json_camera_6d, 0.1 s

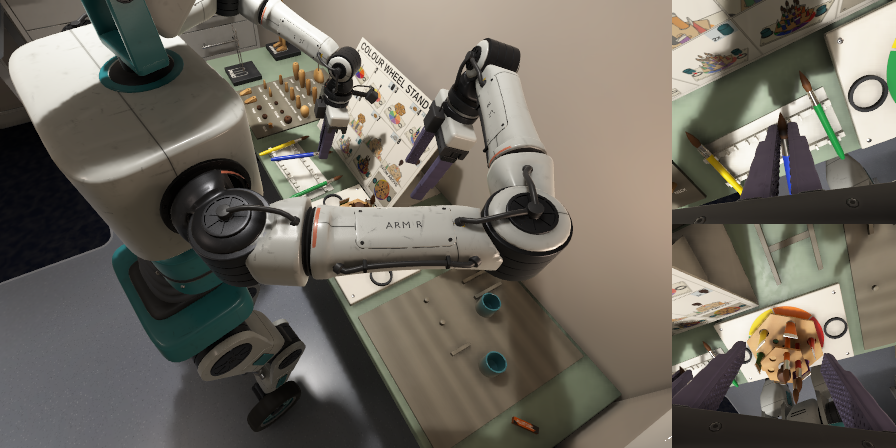R 166 -102 751, -28 55 78, -1 82 -58, 90. L -36 -200 994, -21 59 78, 20 80 -56, 10. Base. Camera 787, 2 -58 -82
{"right": {"position": [0.166, -0.102, 0.751], "rotation": [0.959, 0.171, 0.226, -0.009, 0.816, -0.577], "gripper": 0.090}, "left": {"position": [-0.036, -0.200, 0.994], "rotation": [0.956, -0.033, 0.290, 0.198, 0.804, -0.561], "gripper": 0.010}, "base": [0.000, 0.000, 0.000]}

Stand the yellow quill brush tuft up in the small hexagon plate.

{"right": {"position": [0.166, -0.102, 0.751], "rotation": [0.959, 0.170, 0.226, -0.009, 0.817, -0.577], "gripper": 0.090}, "left": {"position": [-0.025, -0.190, 0.947], "rotation": [0.972, 0.233, 0.010, -0.184, 0.794, -0.580], "gripper": 0.000}, "base": [0.000, 0.000, 0.000]}
